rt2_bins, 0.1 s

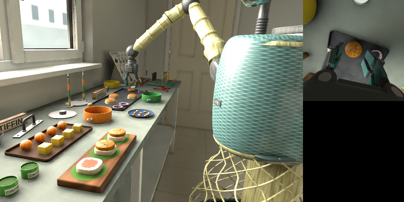R 515 -701 53, 0 0 -100, -93 36 0, 62. Camera 640 855 331, -17 -95 -24, -99 16 5

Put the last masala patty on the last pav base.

0 128 128 128 128 128 128 114
